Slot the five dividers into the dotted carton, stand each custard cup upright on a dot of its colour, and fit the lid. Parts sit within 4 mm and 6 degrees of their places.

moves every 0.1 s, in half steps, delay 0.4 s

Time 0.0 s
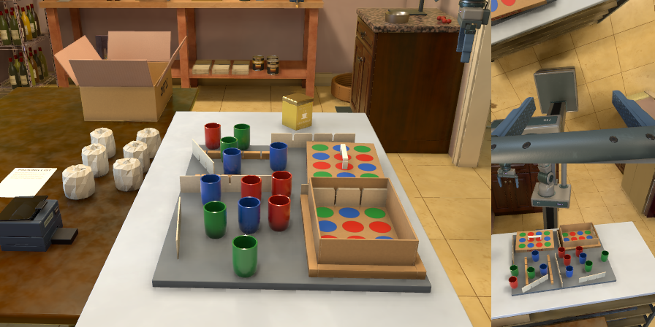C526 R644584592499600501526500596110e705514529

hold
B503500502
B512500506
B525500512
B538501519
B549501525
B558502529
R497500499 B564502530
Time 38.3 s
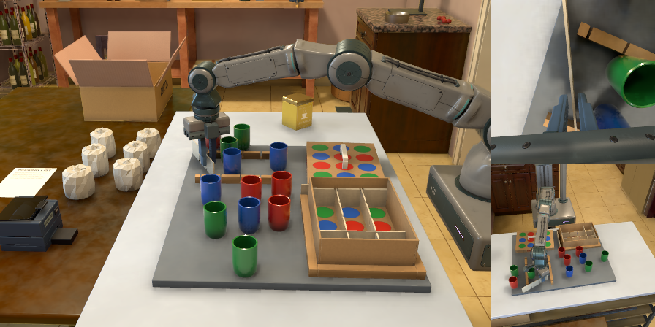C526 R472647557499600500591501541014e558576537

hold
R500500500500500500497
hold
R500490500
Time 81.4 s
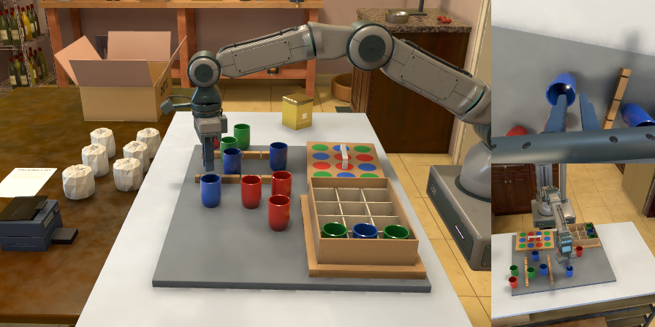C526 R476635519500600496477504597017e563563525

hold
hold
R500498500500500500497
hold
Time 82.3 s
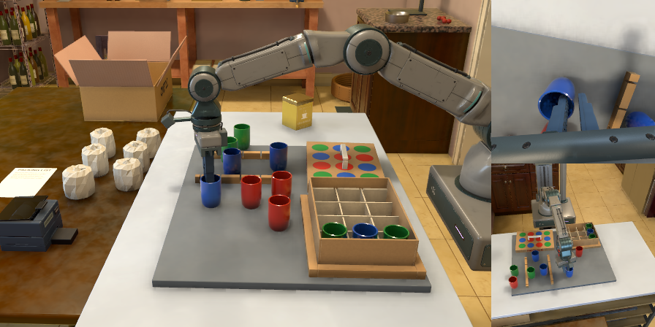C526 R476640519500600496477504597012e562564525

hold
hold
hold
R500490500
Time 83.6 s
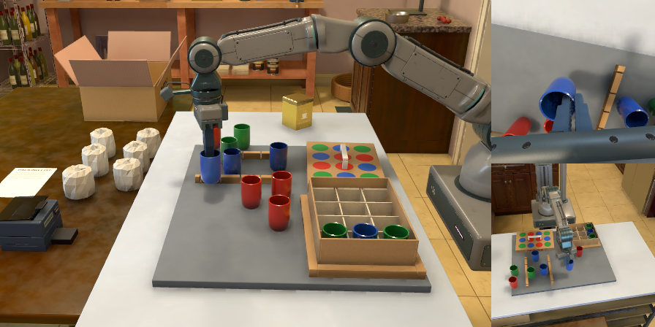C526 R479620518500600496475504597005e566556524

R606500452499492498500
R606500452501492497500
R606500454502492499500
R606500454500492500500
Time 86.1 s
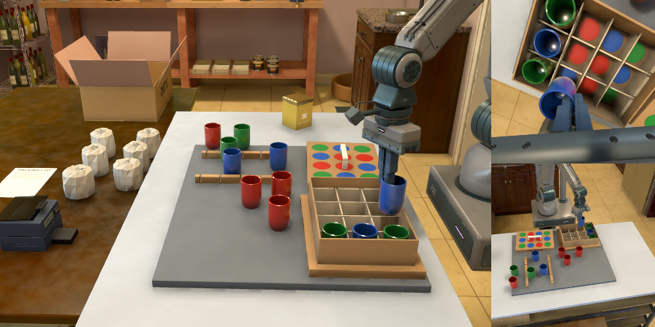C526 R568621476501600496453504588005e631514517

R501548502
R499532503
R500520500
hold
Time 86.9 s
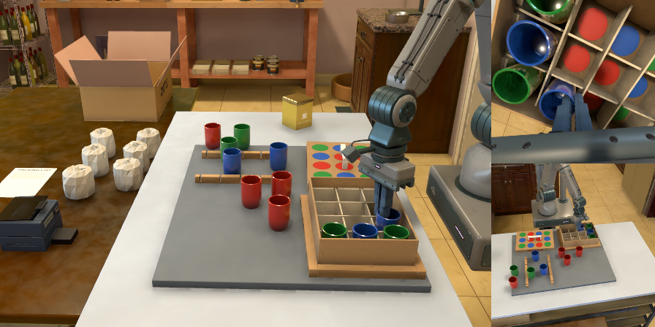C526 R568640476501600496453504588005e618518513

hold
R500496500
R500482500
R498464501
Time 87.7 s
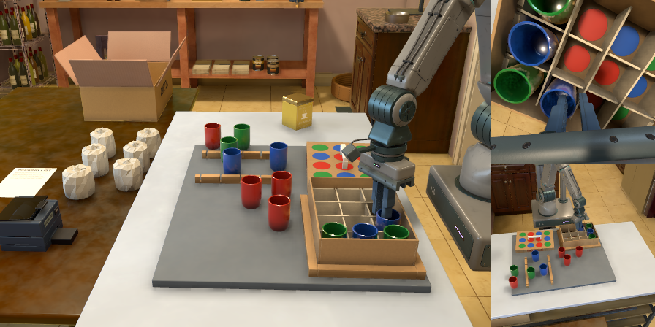C526 R568637476501600496453504588017e620517514

R394500516504484500500
R392502517505484502500
R392500517504484505500
R395500518504484505500
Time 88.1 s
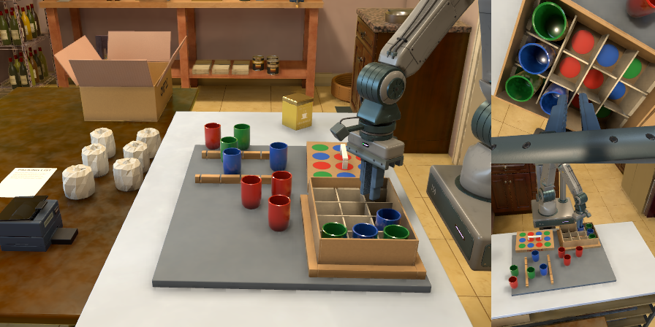C526 R556628478500600498447501585017e618518514

R400508516503484503500
R410516514503486503500
R435518510502490504500
R459514506502494504500
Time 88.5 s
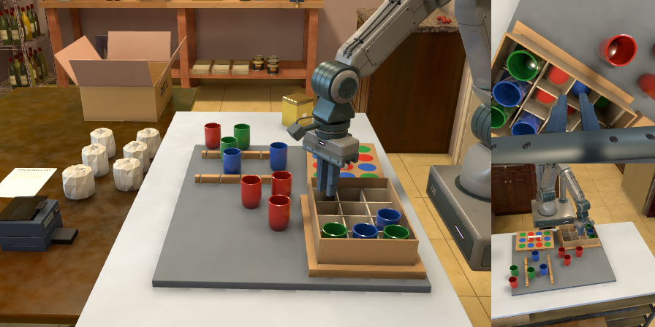C526 R534628482498600501438498578017e603524513

R482508503
hold
hold
hold
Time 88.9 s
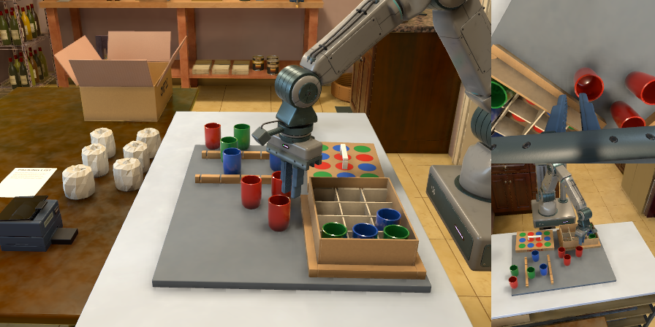C526 R520631484497600503432496573017e593530513

R502520499
R503540501
R501548502
R500540500
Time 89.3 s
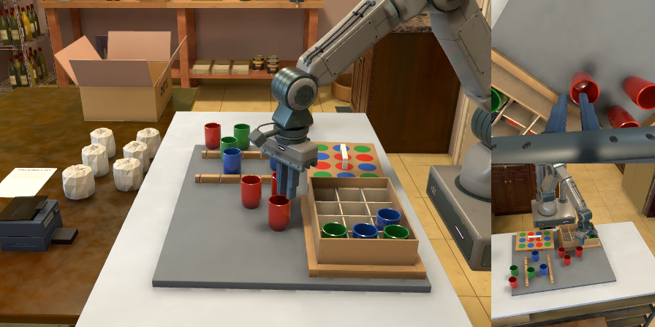C526 R519631485496600503432495573017e592530513

R500524500
hold
hold
hold
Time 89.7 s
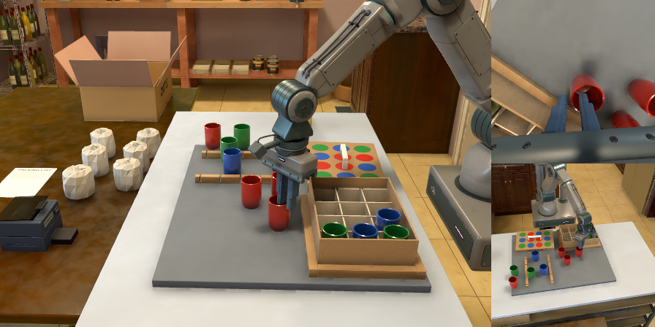C526 R519639485496600503432495573017e589533512

R500500500
hold
R500500500500500500497
hold
R500500500500500500497
hold
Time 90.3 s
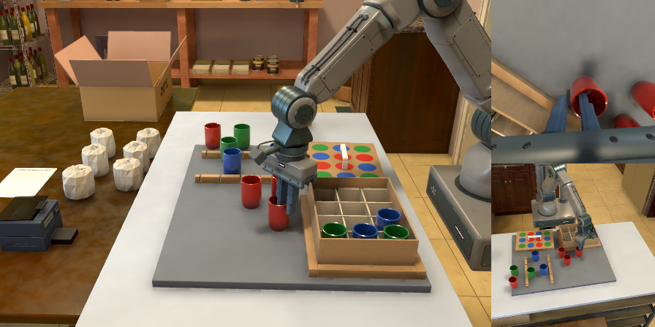C526 R519641485496600503432495573017e589533512

R501500502500500500497
hold
R500500500500500500497
hold
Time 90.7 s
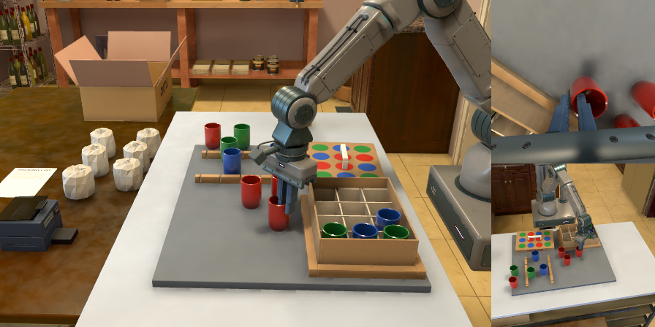C526 R519641485496600503432495573011e589533512

R500488500
R500470500
R500440500
R502410499500500500507
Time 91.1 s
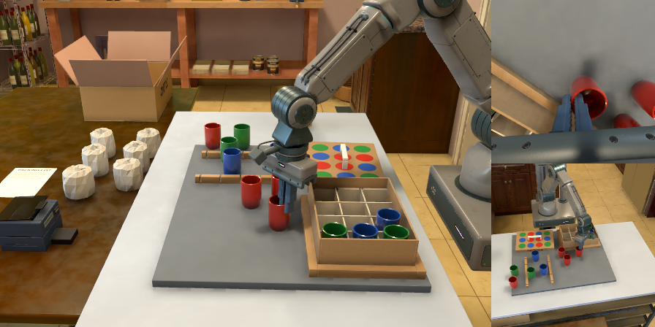C526 R519641485496600503432495573004e589533512

R513398495
R533404486
R562432476
R588466468
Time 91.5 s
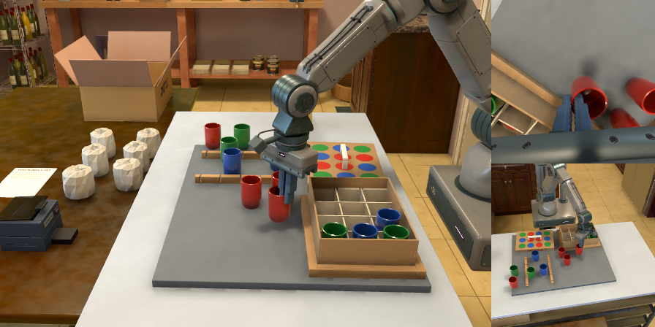C526 R519630485496600503432495573004e593530513

R605490461
R609500459499500498500
R607506460
R601514462
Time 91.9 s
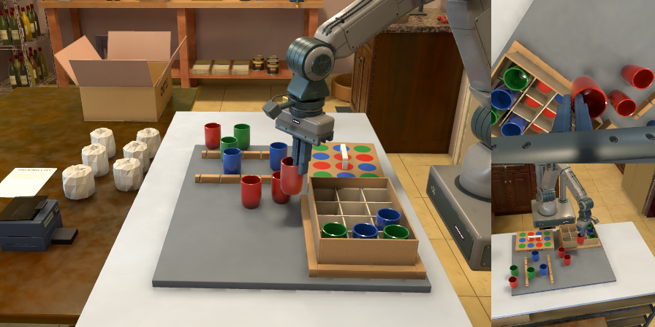C526 R530615480496600503432495573004e606522513

R583518470
R554522480
R528518490
R510510498
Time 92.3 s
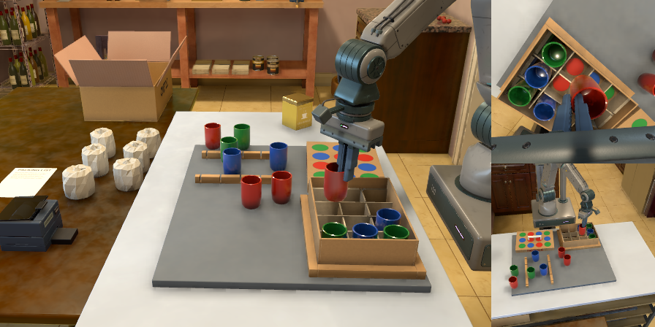C526 R552617472496600503432495573004e619517513

hold
hold
hold
hold
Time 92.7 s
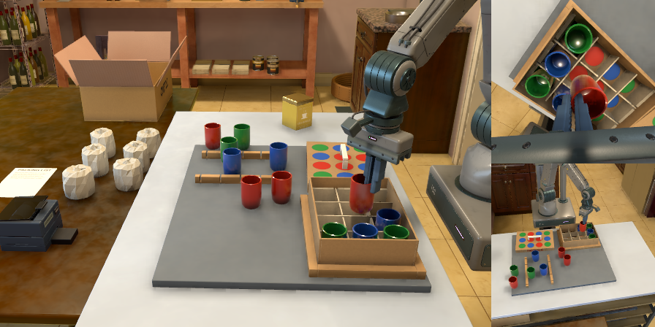C526 R560620469497600503432496573004e622517513

R500516500
R500534500
R500556500
R500566500
R500566500
R500556500
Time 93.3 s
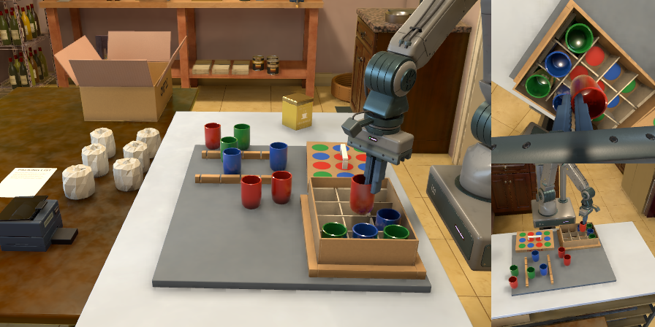C526 R560622469497600503432496573004e620517512

R501540502
R501526502
R500512500
hold
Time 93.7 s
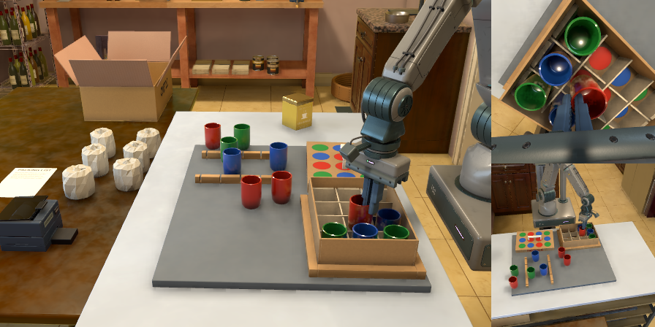C526 R559635469497600503432496573004e613520509

hold
hold
R500500500500500500513
hold
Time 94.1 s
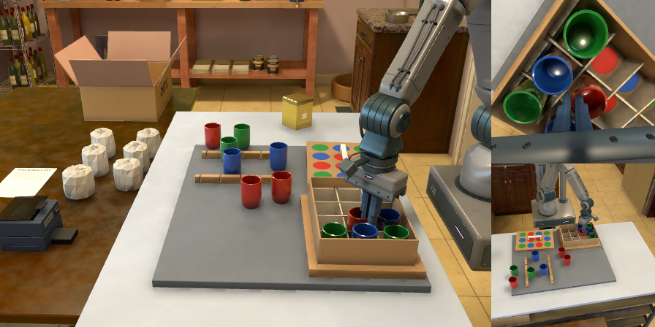C526 R559640469497600503432496573004e611521508

hold
hold
R500488500
R500468500
R490450513
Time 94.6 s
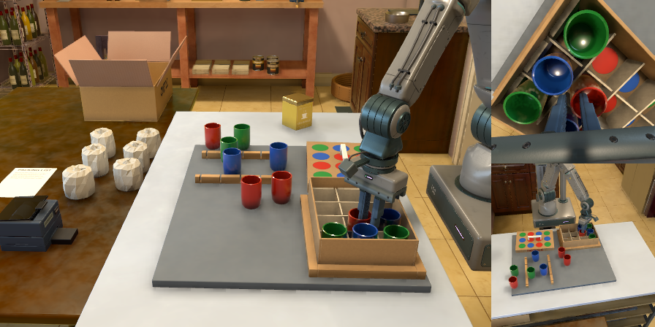C526 R560640469497600503432496573017e611521508

R473440533
R453452559
R435474579
R425494590
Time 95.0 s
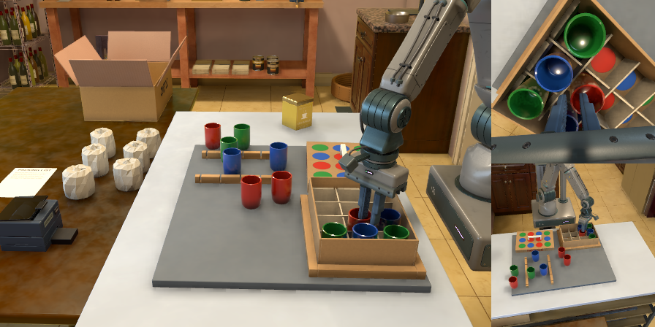C526 R559636469497600503432496573017e612520509

R422500593
R424502592
R424500592
R423504591
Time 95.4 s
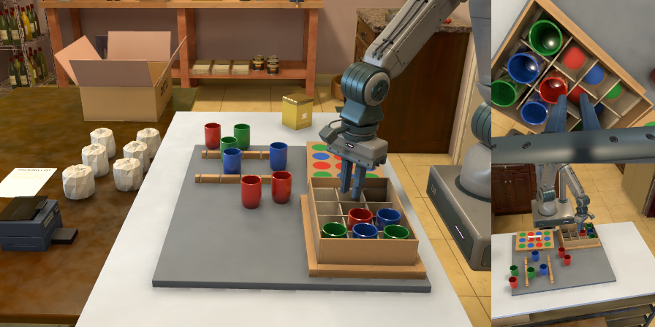C526 R547628484497600503432496573017e614519515

R426510587
R439516573
R458518550
R477514527
